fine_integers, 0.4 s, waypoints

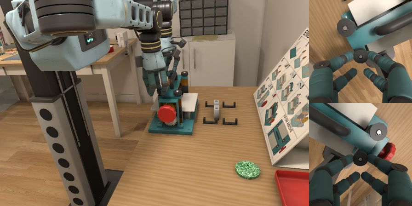R 351 -98 944, 0 0 -100, 54 -84 0, 22, tips 18 -19 130, 19 19 131, -19 9 127, -19 -8 127. L 351 89 945, 0 0 -100, -45 -89 0, 22, tips 19 19 131, 19 -19 131, -19 -14 129, -19 14 129. Base. Camera 546 -757 1257, -26 85 -46, 96 24 -10
35054,-9838,94397,30140,8745,-88,2207,1845,-1917,13050,1857,1911,13065,-1857,858,12699,-1857,-824,12704,35092,8934,94462,-30544,7287,57,2244,1913,1919,13110,1857,-1945,13084,-1857,-1399,12911,-1857,1391,12906,0,0,0

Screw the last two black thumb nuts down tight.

35088,-7904,94467,30074,-8879,-69,735,1851,-1408,12946,1857,1211,12865,-1857,1191,12875,-1857,-1154,12880,36712,9924,94518,-21915,22546,39,744,1815,1307,13004,1857,-1270,12883,-1857,-1207,12913,-1857,1308,12956,18,13,3
